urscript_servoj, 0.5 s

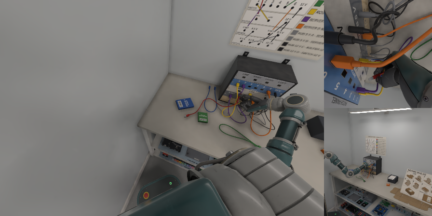R joints -13 37 64 82 75 -91 123, 351 -617 127, 97 21 -9, -12 10 -99, 0, tips 4 37 124, 17 50 125, 7 45 63, -10 43 56, -22 42 51. Torso joints 721. Base. Camera 117 -33 632, 54 -21 -82, -37 -93 0
servoj([-0.2288, 0.6504, 1.1197, 1.4348, 1.3022, -1.5954, 2.1519])
rq_move(255)
set_thumb([0.004, 0.037, 0.124])
set_index([0.017, 0.050, 0.125])
set_middle([0.007, 0.045, 0.063])
set_ring([-0.010, 0.043, 0.056])
set_little([-0.022, 0.042, 0.051])
set_torso([0.721])
set_base([0.000, 0.000, 0.0000])

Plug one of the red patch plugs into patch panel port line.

servoj([-0.2278, 0.6495, 1.1181, 1.4345, 1.3021, -1.5952, 2.1518])
set_thumb([0.018, 0.074, 0.107])
set_index([0.023, 0.021, 0.109])
set_ring([-0.010, 0.044, 0.056])
set_base([0.000, 0.000, 0.0005])
